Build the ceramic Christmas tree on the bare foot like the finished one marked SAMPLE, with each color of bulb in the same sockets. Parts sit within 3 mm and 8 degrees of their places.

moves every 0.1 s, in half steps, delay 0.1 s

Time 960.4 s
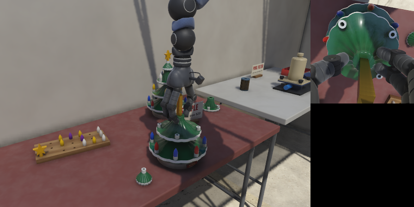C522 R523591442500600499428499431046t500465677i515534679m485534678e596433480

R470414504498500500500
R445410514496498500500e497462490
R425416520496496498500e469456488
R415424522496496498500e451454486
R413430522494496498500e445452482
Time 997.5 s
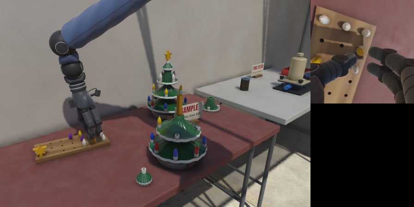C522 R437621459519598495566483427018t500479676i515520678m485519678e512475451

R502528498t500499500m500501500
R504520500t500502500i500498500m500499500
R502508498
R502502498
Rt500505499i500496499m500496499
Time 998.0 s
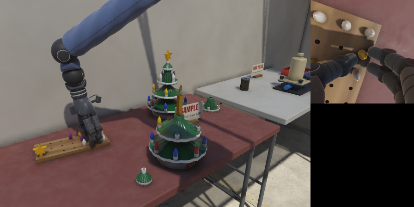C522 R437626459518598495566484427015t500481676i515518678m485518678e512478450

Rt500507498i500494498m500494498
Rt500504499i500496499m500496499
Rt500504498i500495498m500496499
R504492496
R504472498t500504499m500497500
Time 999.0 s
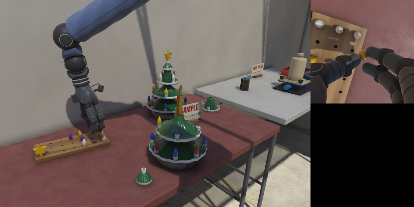C522 R444610456518598495566484427004t500486675i515515678m485510676e522467459

R601460456m500498499
R603466456t500505498i500492498
R603468456
R603466454t500506498i500492497m500499500e577484538
R605466454e577484534
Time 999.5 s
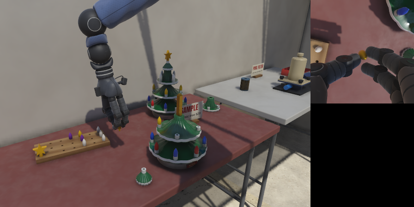C522 R471601445518598495566485427003t500486675i515515678m485509675e546460472

R603466454e577488532
R603466454e576490528
R603468454e576494524
R603468456e578496522
R603468456e576496518
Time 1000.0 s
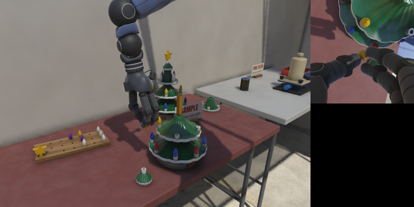C522 R498593433518598495566484427002t500487676i515515678m485508675e568457479

R599470457
R591476459
R568494471
R541508481
R517510491
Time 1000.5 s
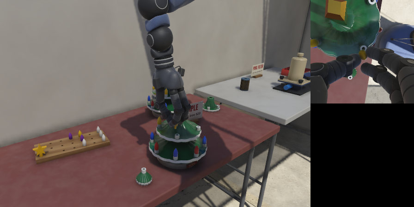C522 R518589424518598495566484427002t500487676i515515678m485508675e582458481

R506502496
hold
hold
R500498494504500500500
R497502492506500500500
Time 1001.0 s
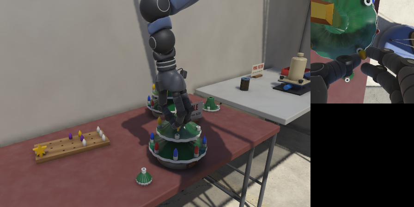C522 R518590424519598495566484427002t500487676i515515678m485508675e582458481

R498506494506500500500
R500506498
R502508498
R504508498
R502508498
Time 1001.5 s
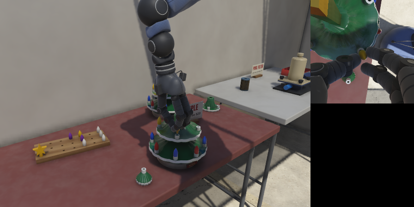C522 R518593423519598498566486426002t500487676i515515678m485508675e579459481

R500506496500500502500
R500506496
R502506498
hold
hold
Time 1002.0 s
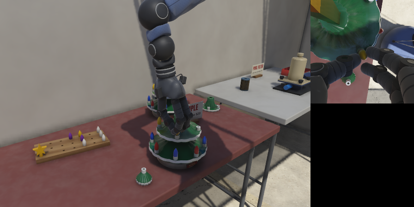C522 R518595423518598498566486426002t500487676i515515678m485508675e578460481

hold
R502500498
R502504498
R502504498
R502502496t500504498i500493498e496496500
Rt500501499i500498499
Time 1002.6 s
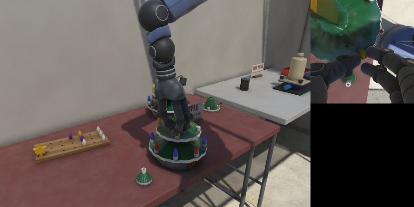C522 R518596423518598498566486426002t500487676i515515678m485508675e578460481

R500498498t500499500i500501500m500501500
Rt500498500i500502500m500502500
Rt500497500i500503500m500504500
Rt500496500i500504500m500505500
Rm500505500
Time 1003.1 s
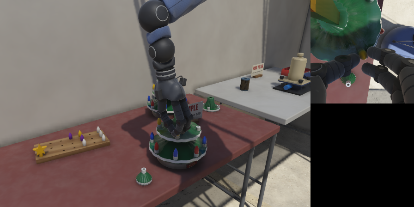C522 R518596423518598498566486426010t500483676i515518678m485512675e577460481

Rt500497501i500502500m500506502
R502492496t500497501m500505502
R502474496m500505502
R500454498
R496438500
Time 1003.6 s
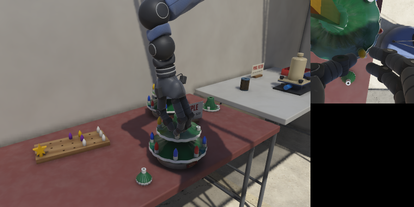C522 R518592423518598498566486426018t500479677i515520678m485519678e579458481

R486438505
R459460517
R432488529500502498500e457486493
R415512538e439496488
R409522541e435502487
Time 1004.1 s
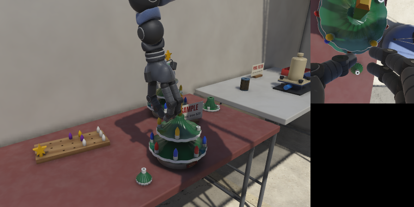C522 R505585430519598497565485426018t500479677i515520678m485519678e573454480

R409528541e433504485
R411528541500500502500e435510483
R411526541500502502500e434514481
R409526541500502502500e432516479
R409528541e428518475
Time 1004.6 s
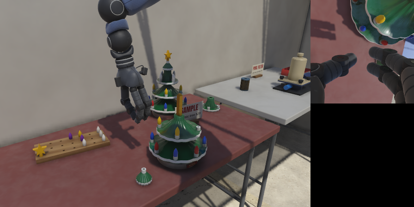C522 R480593442519598496564484425018t500479677i515520678m485519678e554456475

R409530541500500502500e426518473
R409530541e424518470
R411528541500502502500e421522464
R411528541e419528458
R409526541
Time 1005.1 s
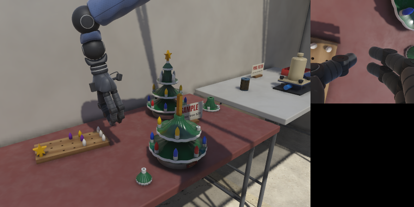C522 R458601453519598494564483425018t500479677i515520678m485519678e537460468

R409530541
R409528541502500504500
R411530541502502504500
R413528541500502502500
R422528536
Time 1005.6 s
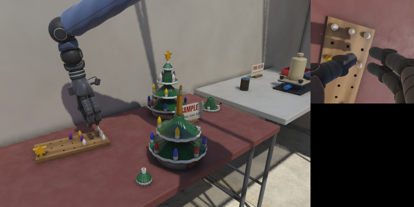C522 R432610466519598493563482424018t500479677i515520678m485519678e510472449

R432526531
R448526524e421566404
R467526514
R482520507
R498510500
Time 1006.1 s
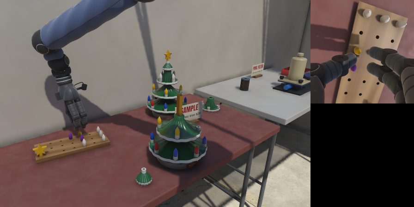C522 R419617473519598493563483424018t500479677i515520678m485519678e493485430

R502500498
hold
hold
R508510495
R508524495
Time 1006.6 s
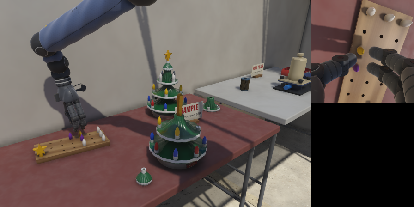C522 R418619473518598494563483424018t500479677i515520678m485519678e492486429

R508534495502502502500
R506530496i500499500
R508520495t500503499i500497499m500498500
R506510494500500500500t500501500i500498500m500499500
R506500496t500503499i500498499m500499500
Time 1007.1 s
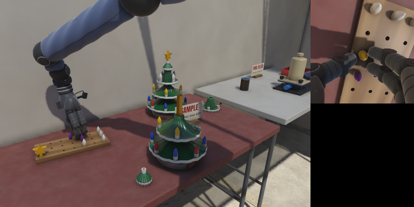C522 R418626473518598494563484424017t500480676i515519678m485519678e491492426

Rt500505498i500496499m500497499
Rt500500501i500500501m500500501
Rt500498501i500497501m500497501
Ri500496501m500496501
Ri500494500m500494500
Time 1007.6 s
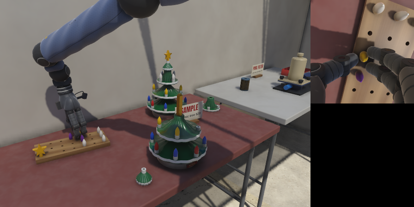C522 R418626473518598494563484424013t500481676i515516678m485517678e491493425

Ri500494499m500494499
Rt500499500i500499499m500494499
R508498495m500495500
Rt500503499i500496498m500499499
Rt500506498i500493498m500498498
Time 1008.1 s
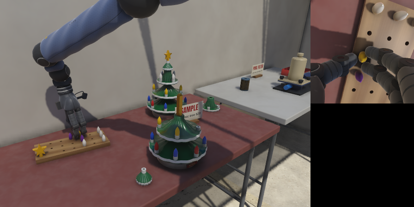C522 R418626473518598494563484424009t500480676i515514678m485509678e491494425

R508494495t500509497i500491497m500496497
R508470495
R510446495t500506498i500495498m500499500
R524424498t500503499
R546424499498504498500t500503499
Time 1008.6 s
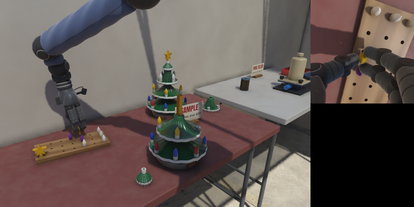C522 R419618473517598495563485424003t500484675i515511678m485506676e496483434

R568436503498506498500t500504499i500494498m500499500
R584454502498508498500t500505498i500493497
R596462503498510500500
R603464504498510500500t500506498i500492497m500498499
R609466506498510498500t500505498e595470567
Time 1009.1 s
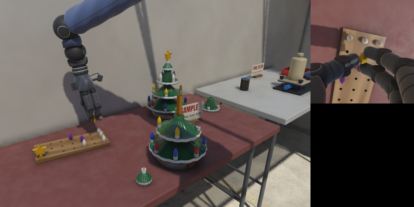C522 R441605474516598493557485419002t500484675i515511678m485505676e522468459

R611466504498510498500
R611466504500512498500
R613466506500512498500
R611466506498510498500
R613468506498510498500e603484536
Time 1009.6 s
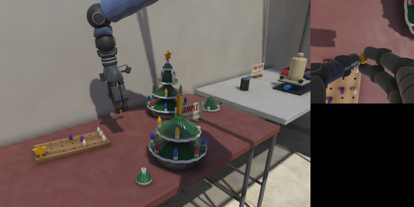C522 R467597474516598492550485415001t500484675i515512678m485504675e546462472

R611466506498512498500
R610466502498512498500
R610466500498510498500
R610466494500510498500
R607464488500510498500e607496514
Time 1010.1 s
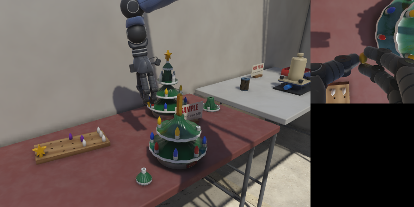C522 R499588475515598490540485410001t500484675i515512678m485504675e585458481

R609464480498510498500e609496508
R604466470498512498500
R601466458500512498500
R590468439500510498500
R574470422498508498500
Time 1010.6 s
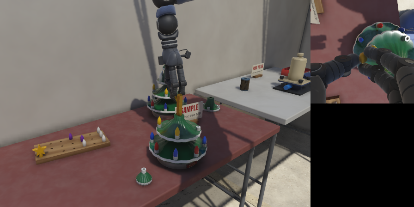C522 R525580465513598489531485406001t500484675i515512678m485504675e615459481

R559480409498508498500
R549494400498508498500
R539520407498506498500
R531546426498504498500
R520558450498504498500
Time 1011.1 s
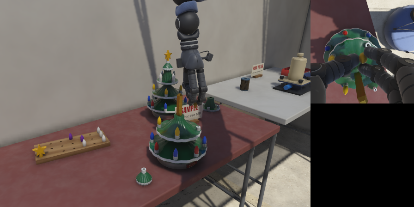C522 R537582442513598488526485405001t500484675i515512678m485504675e622462480

R510552475
R505532492
R502512496
hold
hold
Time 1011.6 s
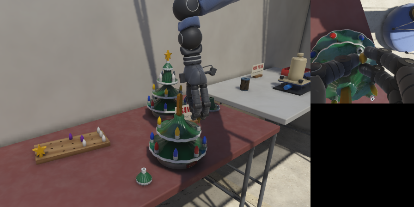C522 R538590439514598487524484404001t500484675i515512678m485504675e620463481

R502496498t500504499i500491497
hold
hold
R500498498
hold
hold
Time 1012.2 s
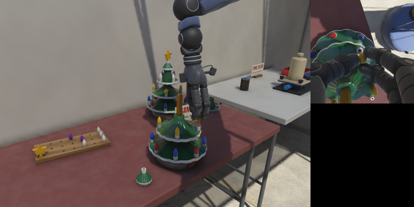C522 R538590439513598487524484404001t500484676i515511678m485504675e620463481

R502496498502500502500
R504498498506500506500
R504500496513500509500
R506500494519500515500
R508500493523500518500
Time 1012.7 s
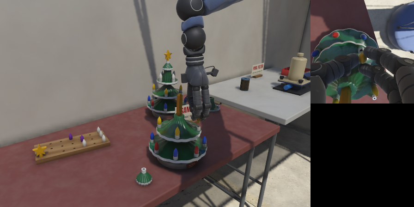C522 R538591439507600495525494403001t500484676i515511678m485504675e623463480

R508500493519500517500
R504500494513500513500
R502498498509500507500
R500498498
R500498498500500500500
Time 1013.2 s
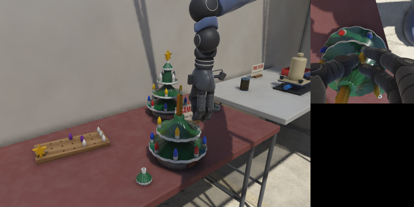C522 R539591439498600507525507404001t500484676i515511678m485504675e628464479

hold
hold
R502502496i500490496
R502508496
R500510496
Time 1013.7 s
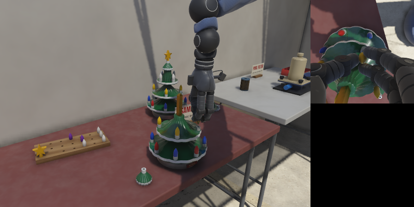C522 R539592439498600506525506403001t500484676i515511678m485504675e628464479

R500508498
R502508498
R502508496
R502506496
R502508496
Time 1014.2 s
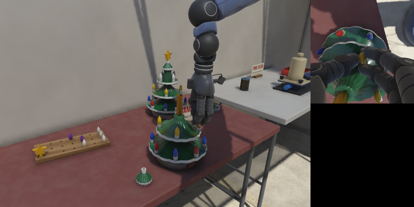C522 R539595439498600506525506403001t500484676i515510678m485504675e626464480

hold
hold
Rt500505498i500497499m500500501
hold
R502498498t500506498i500496499
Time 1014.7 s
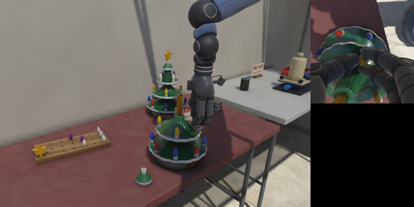C522 R539596438498600506525506403000t500484675i515507677m485504676e626464480

R502496498
R502492498
R502486498502500496500t500506498m500498500
R504482500501500492500t500504499i500496499m500500501
R502480498501500492500m500499500
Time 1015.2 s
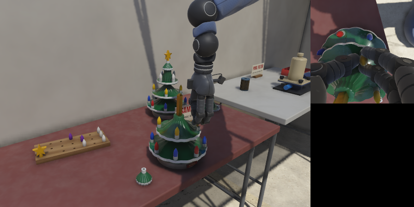C522 R539594439501600506526506403000t500485676i515508677m485505677e624464480

R504482498502500494500
R504488498502500496500
hold
hold
R500498500494500496500
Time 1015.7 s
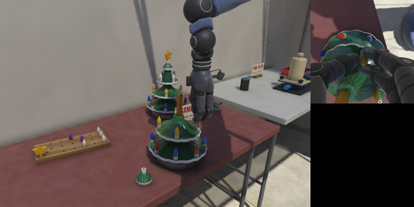C522 R540592439504600507526506404000t500485676i515508678m485505677e622464480

R500498502488500495500
R500502502490500497500
R500504498496500498500
R500506496
R500508496
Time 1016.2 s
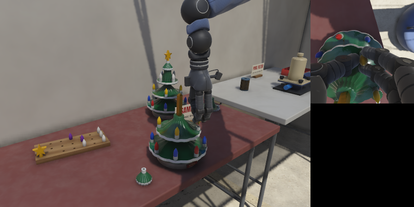C522 R540593439507600501526499403000t500485676i515508678m485505677e622464480

R502508498
R502508498
R502508498
R502510498e496496502
hold
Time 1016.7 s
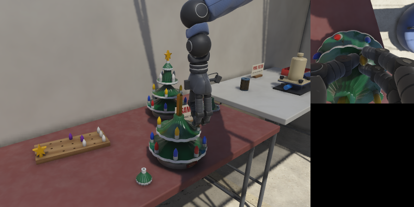C522 R540597439507600501526499403000t500485676i515508678m485504676e621464481

hold
hold
hold
R500500498
R500504498
R502502496
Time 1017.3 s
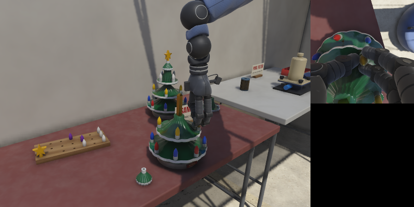C522 R540598440507600501526499403000t500485676i515508678m485504676e620464481

R502498494
hold
R502496494
hold
R500498496
